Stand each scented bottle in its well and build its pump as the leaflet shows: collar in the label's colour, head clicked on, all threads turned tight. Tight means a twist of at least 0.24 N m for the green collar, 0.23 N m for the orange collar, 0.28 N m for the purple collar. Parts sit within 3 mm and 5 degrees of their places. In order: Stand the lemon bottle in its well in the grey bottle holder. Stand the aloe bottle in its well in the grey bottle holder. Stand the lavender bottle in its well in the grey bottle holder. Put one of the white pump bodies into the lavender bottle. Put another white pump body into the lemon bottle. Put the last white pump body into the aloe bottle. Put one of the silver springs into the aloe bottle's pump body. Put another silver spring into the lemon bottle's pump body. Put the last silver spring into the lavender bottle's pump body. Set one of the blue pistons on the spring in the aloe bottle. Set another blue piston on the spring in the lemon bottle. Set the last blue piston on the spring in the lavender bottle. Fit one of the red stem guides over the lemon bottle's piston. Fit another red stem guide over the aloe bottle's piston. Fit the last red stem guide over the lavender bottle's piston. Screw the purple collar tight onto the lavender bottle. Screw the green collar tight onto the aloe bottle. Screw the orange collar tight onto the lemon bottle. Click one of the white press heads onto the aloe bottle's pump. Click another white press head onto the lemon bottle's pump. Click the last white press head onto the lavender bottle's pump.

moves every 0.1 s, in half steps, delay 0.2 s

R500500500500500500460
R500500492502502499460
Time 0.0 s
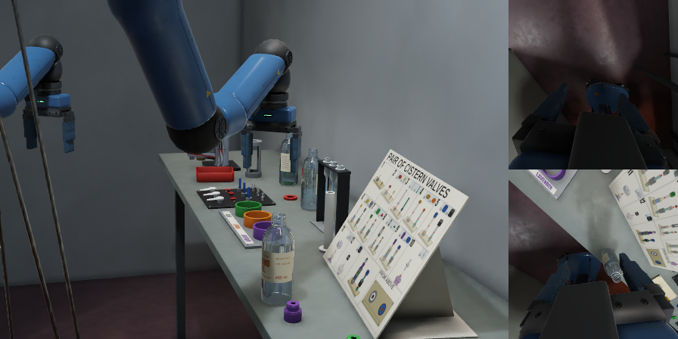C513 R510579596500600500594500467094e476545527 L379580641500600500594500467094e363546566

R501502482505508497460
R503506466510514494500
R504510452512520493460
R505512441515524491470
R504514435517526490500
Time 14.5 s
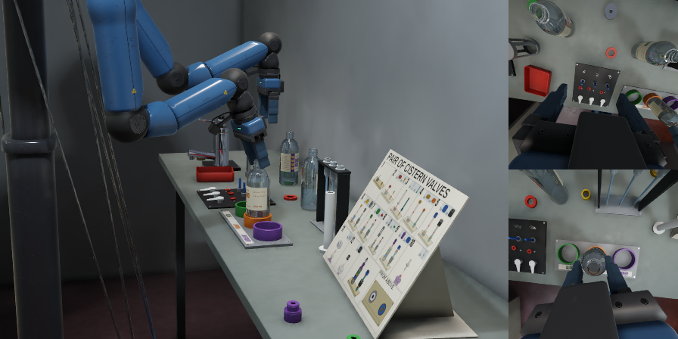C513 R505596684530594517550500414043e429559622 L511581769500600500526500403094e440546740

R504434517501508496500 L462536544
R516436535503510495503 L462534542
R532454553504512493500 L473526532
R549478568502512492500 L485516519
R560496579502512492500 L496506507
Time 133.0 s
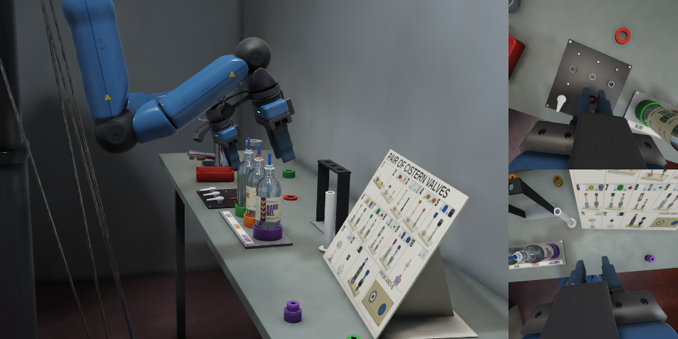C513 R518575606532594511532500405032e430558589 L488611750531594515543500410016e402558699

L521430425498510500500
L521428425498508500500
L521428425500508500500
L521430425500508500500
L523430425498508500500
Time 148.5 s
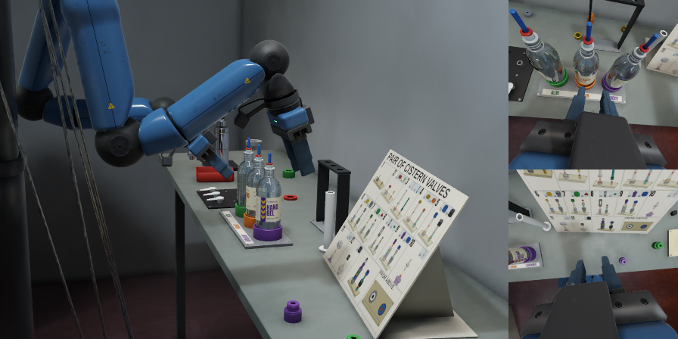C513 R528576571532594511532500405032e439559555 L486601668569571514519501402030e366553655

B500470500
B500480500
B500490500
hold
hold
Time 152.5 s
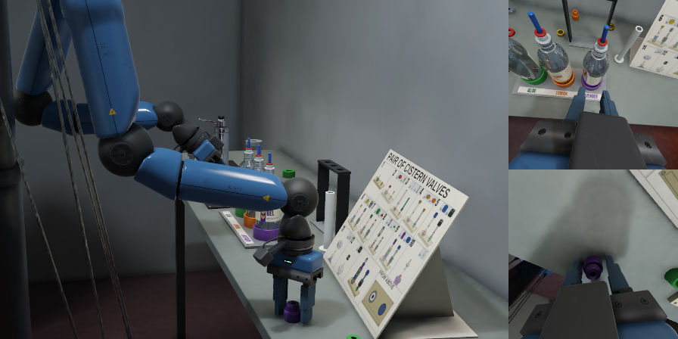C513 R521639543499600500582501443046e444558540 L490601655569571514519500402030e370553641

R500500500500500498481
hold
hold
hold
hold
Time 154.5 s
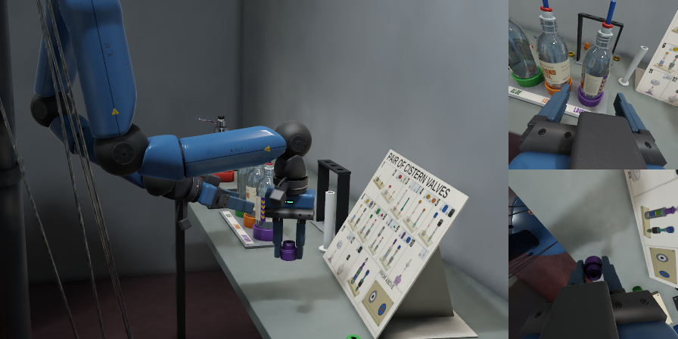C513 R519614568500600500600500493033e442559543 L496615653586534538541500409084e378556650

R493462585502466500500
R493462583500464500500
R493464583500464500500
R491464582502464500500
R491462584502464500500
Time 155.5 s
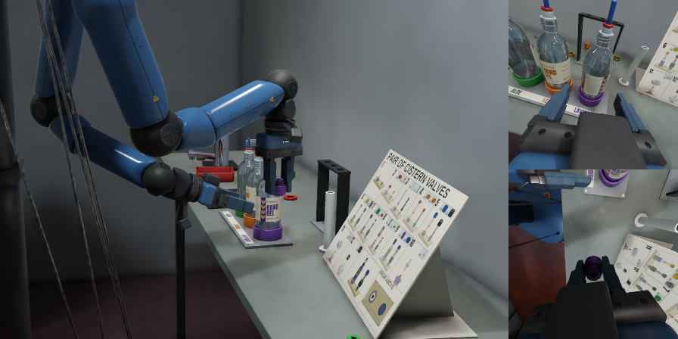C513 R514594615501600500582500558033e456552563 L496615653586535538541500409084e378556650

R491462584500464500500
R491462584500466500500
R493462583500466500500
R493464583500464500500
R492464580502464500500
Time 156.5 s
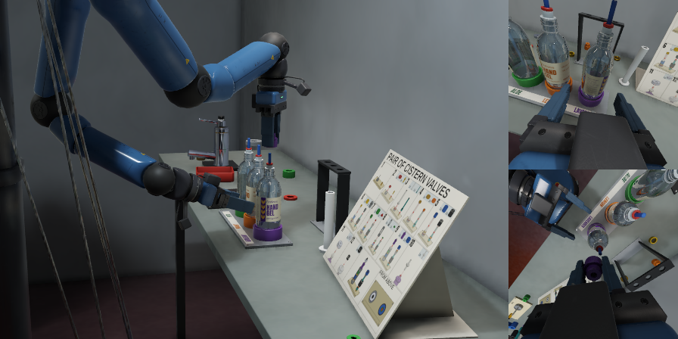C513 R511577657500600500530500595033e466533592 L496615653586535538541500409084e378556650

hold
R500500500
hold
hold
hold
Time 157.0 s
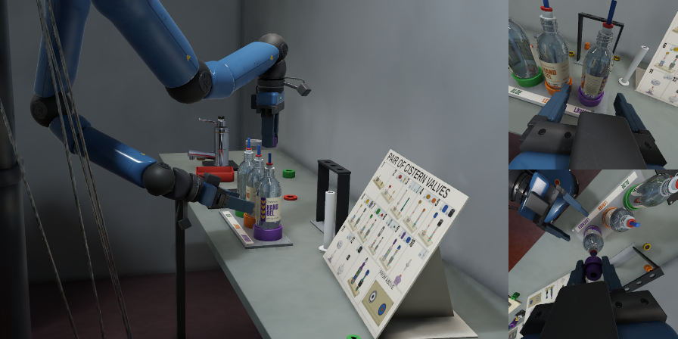C513 R511578659500600501526499597033e466532593 L496615653586535538541500409084e378556650

hold
hold
R500512500500498502500 L515502506
R502528500498498501500 L532504512
R504536501 L549504519502500499500
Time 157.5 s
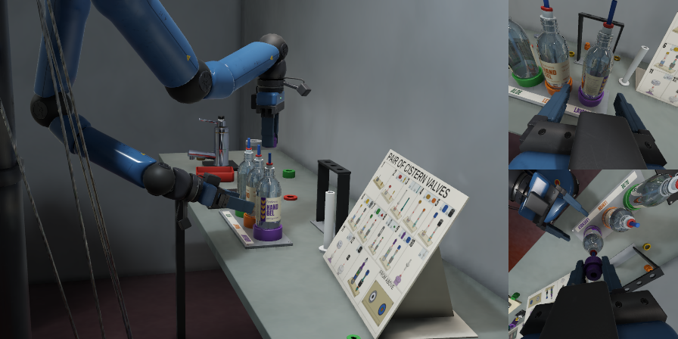C513 R511579659500600500526500597033e466532593 L497615653586535538541500409084e379556649

R502538500 L558506523
R500536500 L558508525
R500530500 L550508523
R498522500 L537506518
R498520500 L524502510
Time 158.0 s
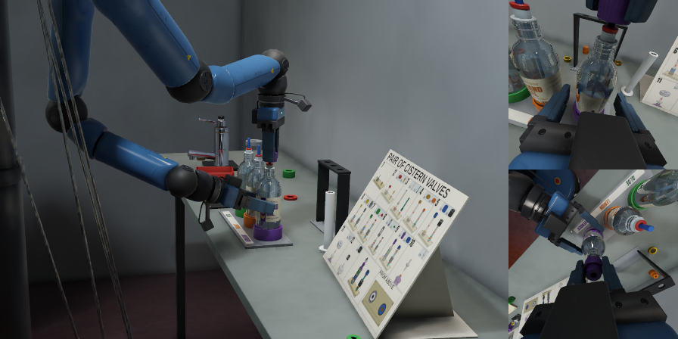C513 R511589659500600500525501597033e466532593 L511617659586534539541500409084e391559644

R498518501 L509500504
R498518501
R500518500
R500516500
R500510500
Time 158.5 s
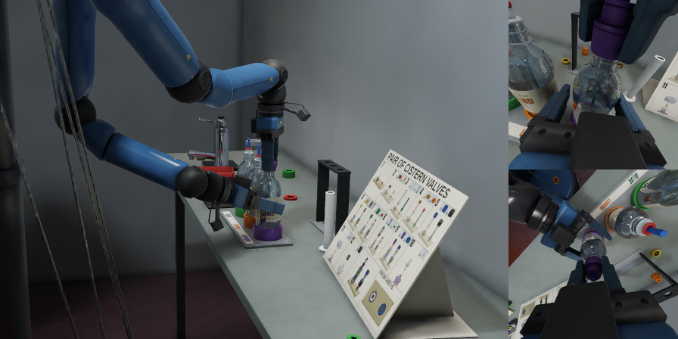C513 R511595659500600500525501597033e466532593 L514618661586534539541500409084e394559644

hold
L500500500
L500500500500500500475
hold
hold
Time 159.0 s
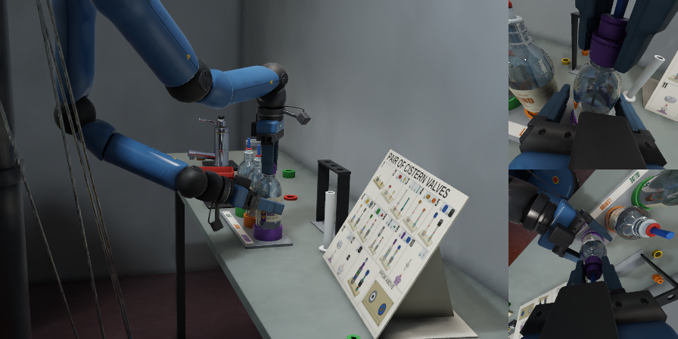C513 R511596659500600500525500597033e466532593 L514618661586534539541500409084e394559644

hold
hold
hold
hold
hold
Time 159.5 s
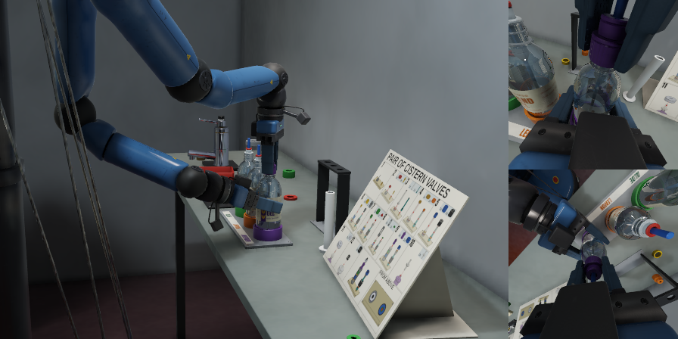C513 R511596659500600500525500597033e466532593 L514618661586534539541500409063e394559644

R500502500500544500500 L500500500500500500494
R500502500500588500500
R500502500500604500500
R500502500500604500500
R500502500500604500500
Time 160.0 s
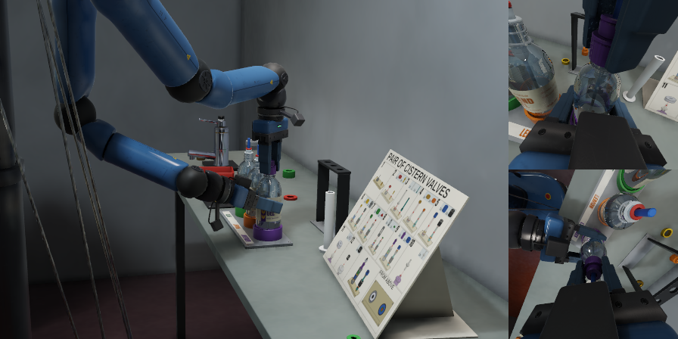C513 R511596659500600500570500571033e466532593 L514618661586534538541500409063e394559644

R500502500500604500500
R500502500500604500500
R500502500500606500500
R500502500500606500500
R498502500500606500500
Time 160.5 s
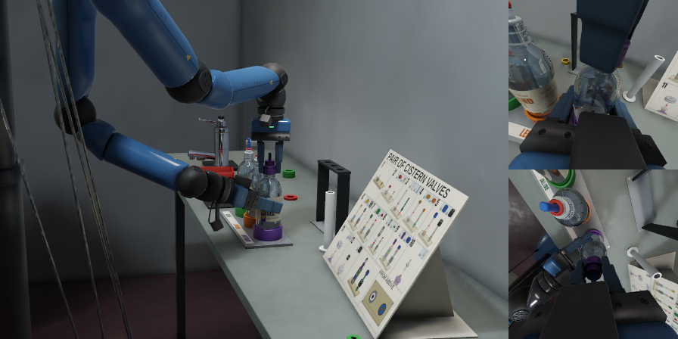C513 R511596659500600500598500481033e466532593 L514618661586534538541500409063e394559644

R498502500500604502500
R500502500500604502500
R500502500500604502500
R498502500500602502500
R498502500500602500500
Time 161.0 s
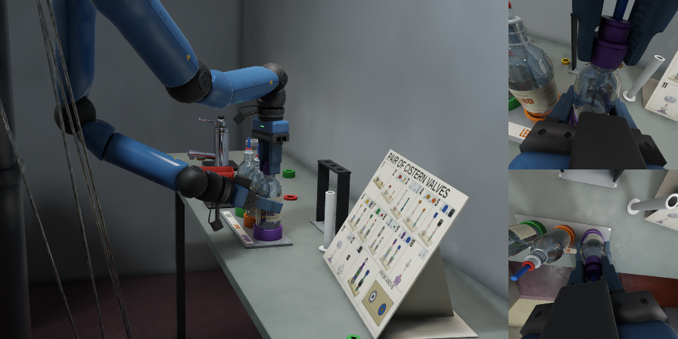C513 R511596659500600500538500407033e466532593 L514618661586534538541501409063e394559644

R498502500500604500500
R498502500501604502500
R500502500501604502500
R500502500500604500500
R500502500500604500500
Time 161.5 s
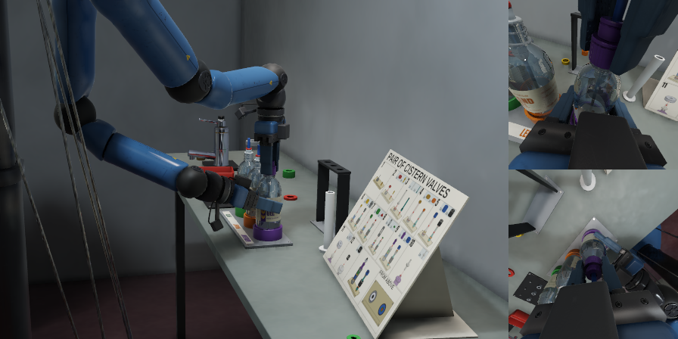C513 R511596659500600500444500417033e466532593 L514618661586534539541501409063e394559644

R500502500500604500500
R500502500500604500500
R500502500500604500500
R500502500500596500510
R500502500502560500500
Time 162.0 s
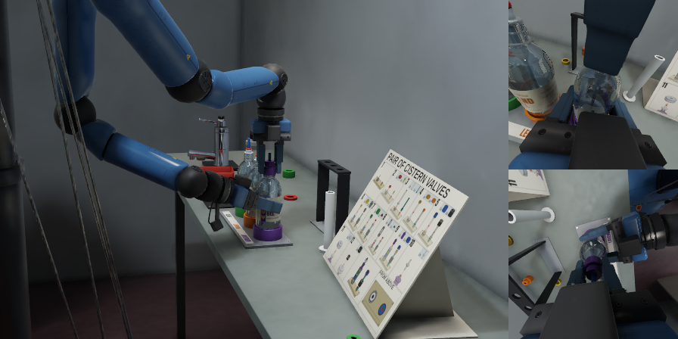C513 R511596659500600499400500501033e466532593 L514618661586534539541501409063e394559644

hold
hold
R500500500500500500500
R500500500
R500500500500492500500
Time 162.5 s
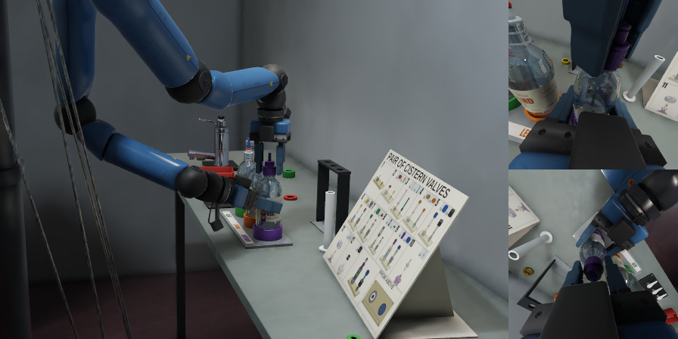C513 R511597659500600500404500527043e466533593 L514618661586534539541501409063e394559644

R500498500500456500500
R500498500500416500500
R500500500500398500500
R500500500500396500500
R500500500500396500500
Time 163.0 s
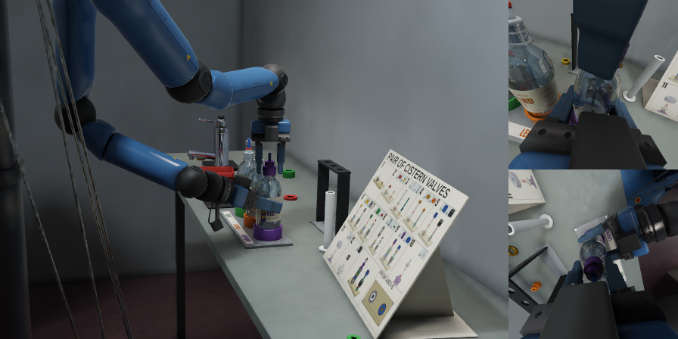C513 R511597659500600500403500475043e466532593 L514618661586534539541501409063e394559644

R500500500500396500500
R500500500500396502500
R500500500500396502500
R500498500502394500500
R500498500502394500500
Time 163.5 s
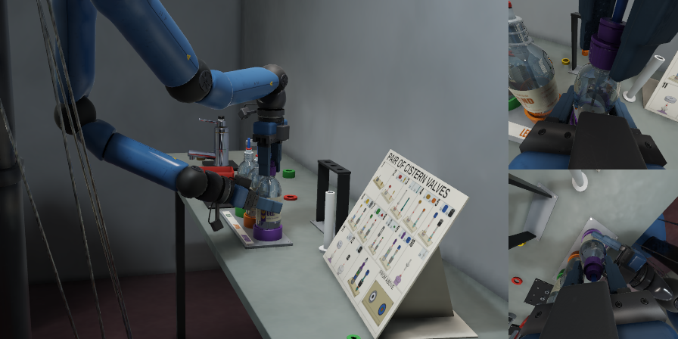C513 R511597659500600499468499405043e467532593 L514618661586534539541501409063e394559644

R500500500500396500500
R500500500500404500500
R500500500500440500500
hold
hold
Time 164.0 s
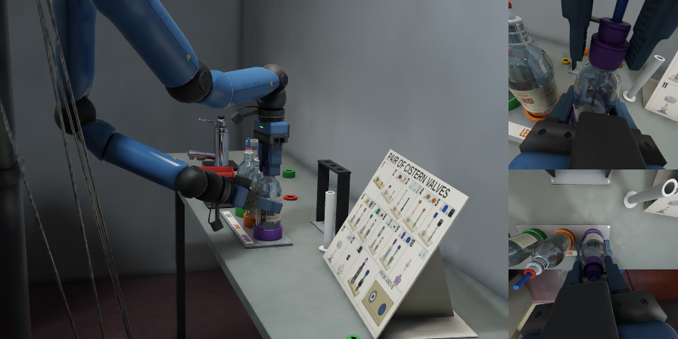C513 R511596659500600500551500414043e466532593 L514618661586534539541501409063e394559644

R500500500500500500500
hold
R500498500500492500500
R500498500500456500500
R500500500500418500500
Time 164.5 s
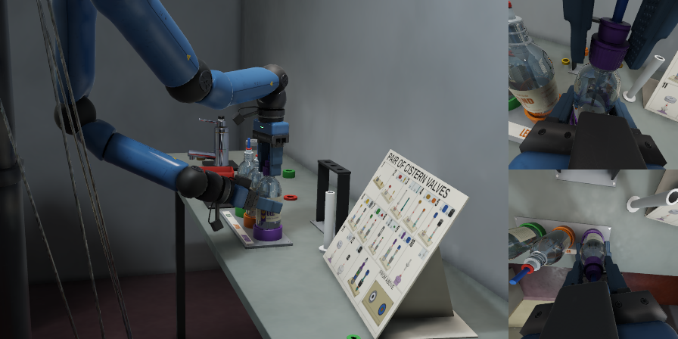C513 R511596659500600500554500416043e466532593 L514618661586534539541501409063e394559644

R498500500500400500500
R498500500500396500500
R500500500500394500500
R500500500500394500500
R500500500500396500500
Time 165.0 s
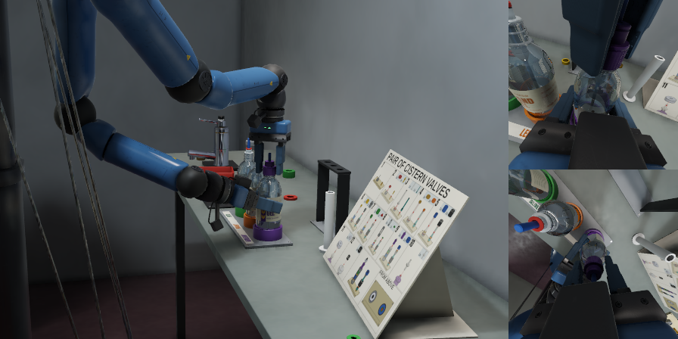C513 R511597659500600500600500490043e466532593 L514618661586534539541501409063e394559644

R500500500500396500500
R500500500500396500500
R500498500502396500500
R500498500502396500500
R500500498500396500500
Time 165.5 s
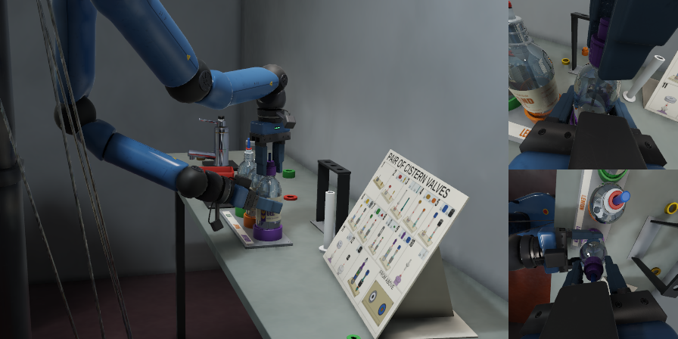C513 R511596659500600500562500578043e466532593 L514618661586534539541501409063e394559644

R500500500500394500500
R500500500500402500500
R500500500500440500500
R500500500500480500500
hold
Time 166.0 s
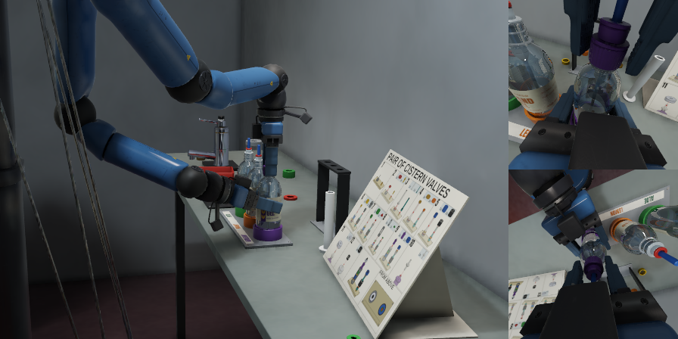C513 R511597659500600500482500598043e466532593 L514618661586534539541501409063e394559644

R500500500500500500484
hold
hold
hold
hold
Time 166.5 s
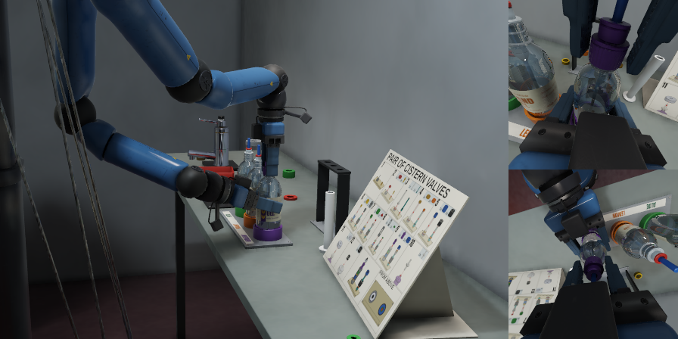C513 R511597659500600500480500598033e466532593 L514618661586534539541501409063e394559644

hold
R500498500500508500493
R500498500500544500500
R500500500500580500504
R498500500500596500500
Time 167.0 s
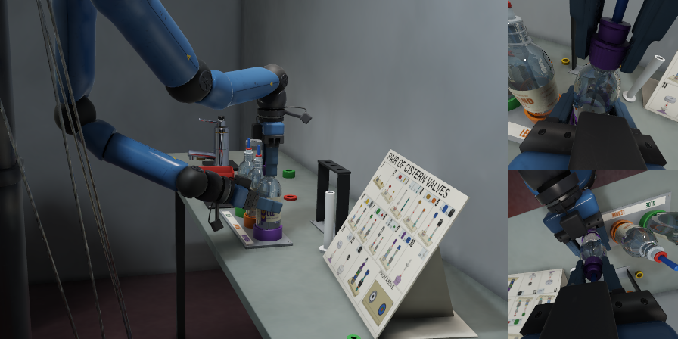C513 R511597659500600500495500600032e466532593 L514618661586534538541500409063e394559644

R498500500500602500500
R500500500500602500500
R500500500500602500500
R500500500500602502500
R500500500500602502500
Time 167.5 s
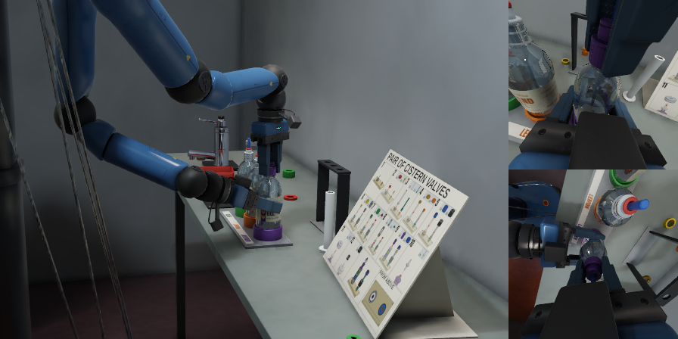C513 R511597659500600500578500563032e466533593 L514618661586534538541501409063e394559644

R500500500500600500500
R498500500500600500500
R498500500500602500500
R500500500500602502500
R500500500500602502500
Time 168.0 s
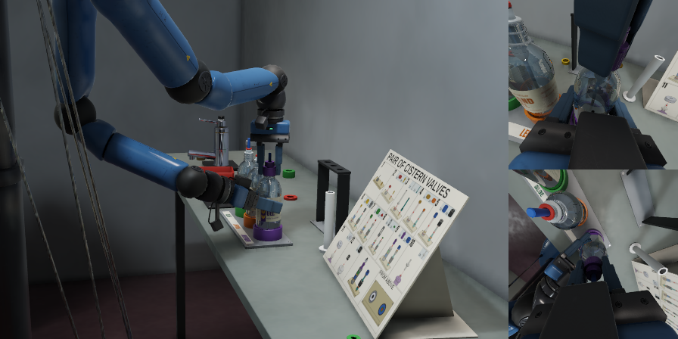C513 R511597659500600500596500472032e466533593 L514618661586533539541501409063e394559644

R500500500500602502500
R498500500500602500500
R498500500500598500500
R500500500500584500500
R500500500500570502500
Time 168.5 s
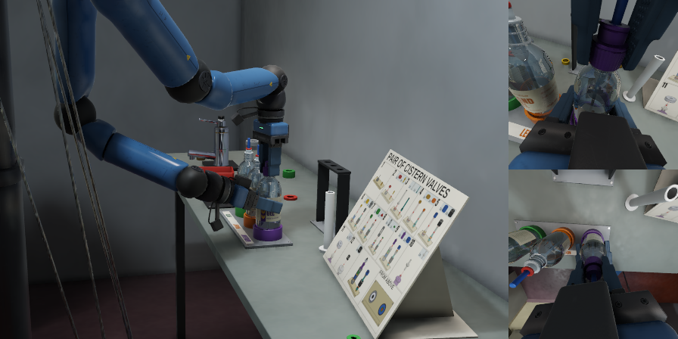C513 R511597659500600500532499405032e466532593 L514618661586533539541501409063e394559644

R500498500502562500500
R500498500502560500500
R498498500500562502500
R498498500500560502500
R500500500500538500500
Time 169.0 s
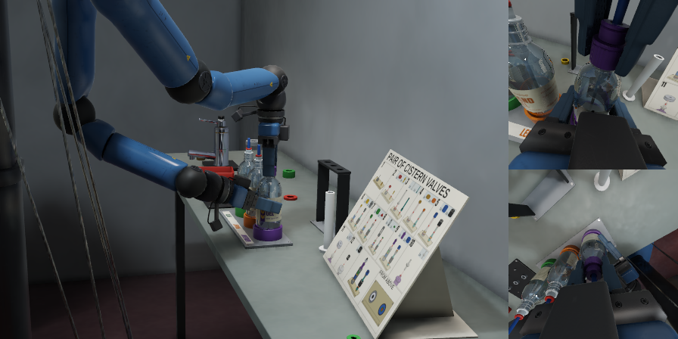C513 R511597659500600500473500404033e466532593 L514618660587534537539500408063e393559644

hold
R502500499500506500500
hold
hold
R502500499499504498513 L501500502498496500521
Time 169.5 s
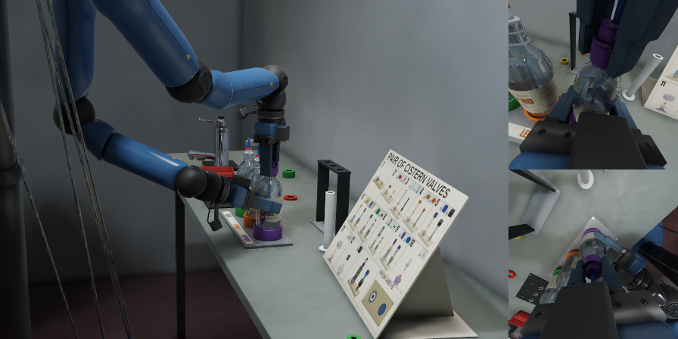C513 R511597659499600500458500409032e467532593 L514618660587534537539501408063e394559644

hold
hold
R500500498500504500500
hold
hold
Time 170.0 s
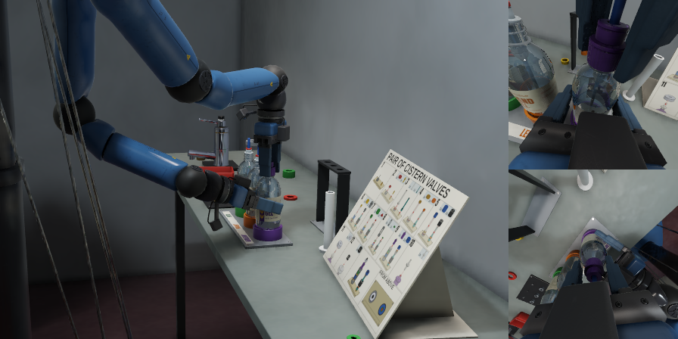C513 R511597659500600500457500410045e466532593 L514618661586534538540500408084e394559644

R500496500 L496498499
R500480500 L485496494
R500460500 L470496486
R500434500500498500500 L454492478
R503414497500494500500 L440488475
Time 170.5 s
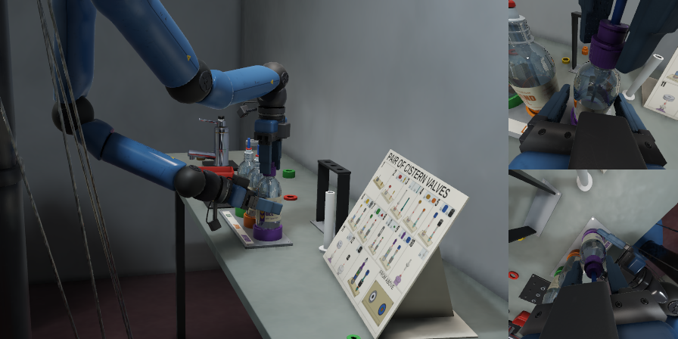C513 R511593659500600500456500410045e466533593 L511617659586534538541500409084e391559644

R512408485500490500500 L442484477
R522414470500488500500 L449484483
R539438454500484500500 L454486494
R552466441498480500500 L459486506
R561496429498478501500 L468490511
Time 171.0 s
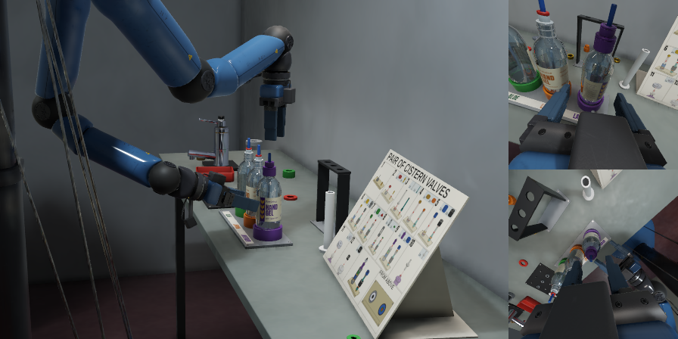C513 R516570653500600501466501406045e469532591 L496613654586534538541500409084e378556649

R567516424500478502500 L477496509
R567528422500482500500 L486498505
R565532424500484500500
R565534424500484500500
R563532421500484498500
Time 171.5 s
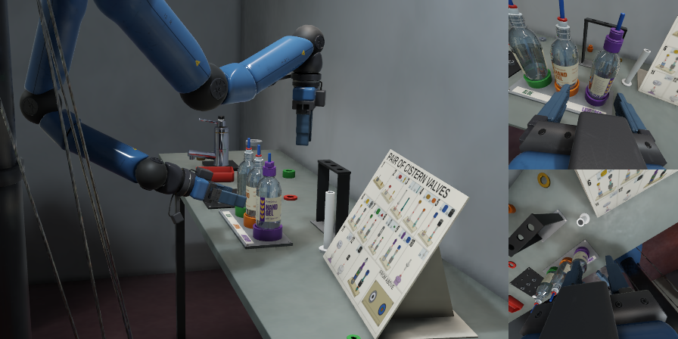C513 R533575632499600500484500401045e476535580 L491612656586534538540500409084e372554650

R560534418499484498500
R556534417498484500500
R553534414500484500500
R547536413500484500500
R538536408500484500500
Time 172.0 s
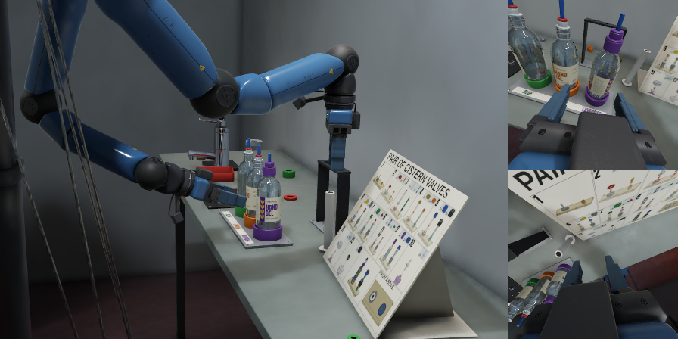C513 R550584610499600500500500400045e482537569 L491612656586534538540500409084e372554650

R532536405500484498500
R527536404499482498500
R518534404498482500500
R511534402500484500500
R505536400500484500500
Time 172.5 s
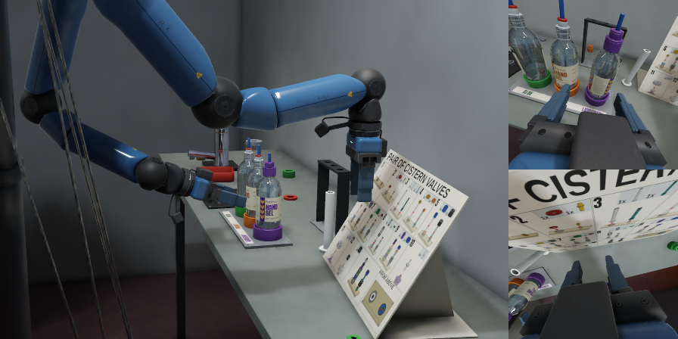C513 R558594583499600500516500401045e483540557 L491612656586534538540500409084e372554650

R498536401500484500500
R490534401500484500500
R484534401498484500500
R481532402499484498500
R477532403500484500500
